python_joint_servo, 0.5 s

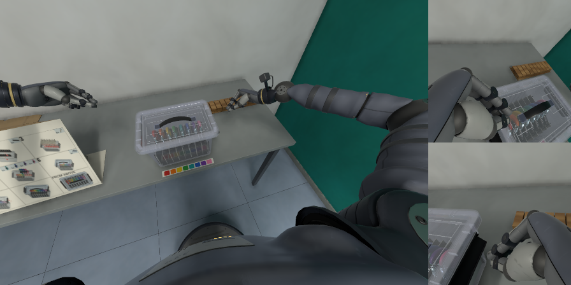R joints 83 64 -98 96 121 -23 21, 588 -203 205, -5 75 -66, 100 6 0, 0, tips 14 43 124, 23 48 125, 6 51 125, -10 40 63, -21 39 57. L joints 67 64 -54 83 124 -66 23, 569 272 336, -26 -81 -52, -96 20 17, 0, tips 15 -42 124, 23 -50 125, 6 -50 125, -10 -41 60, -21 -40 55. Torso joints 684. Base. Camera 121 -18 626, 57 -14 -81, -24 -97 0
right.servo_j([1.441, 1.115, -1.708, 1.679, 2.105, -0.397, 0.362])
right.gripper.move(0.000)
right.move_thumb(0.014, 0.043, 0.124)
right.move_index(0.023, 0.048, 0.125)
right.move_middle(0.006, 0.051, 0.125)
right.move_ring(-0.010, 0.040, 0.063)
right.move_little(-0.021, 0.039, 0.057)
left.servo_j([1.171, 1.120, -0.940, 1.447, 2.169, -1.146, 0.400])
left.gripper.move(0.000)
left.move_thumb(0.015, -0.042, 0.124)
left.move_index(0.023, -0.050, 0.125)
left.move_middle(0.006, -0.050, 0.125)
left.move_ring(-0.010, -0.041, 0.060)
left.move_little(-0.021, -0.040, 0.055)
torso.move(0.684)
base.move(0.000, 0.000, 0.000)

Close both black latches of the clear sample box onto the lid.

right.servo_j([0.774, 1.001, -1.073, 1.434, 2.636, -0.562, -0.239])
right.move_thumb(0.015, 0.046, 0.123)
right.move_index(0.023, 0.048, 0.124)
right.move_ring(-0.010, 0.041, 0.061)
right.move_little(-0.021, 0.040, 0.055)
left.move_thumb(0.015, -0.045, 0.123)
left.move_index(0.023, -0.048, 0.125)
left.move_middle(0.006, -0.048, 0.125)
left.move_little(-0.021, -0.040, 0.054)
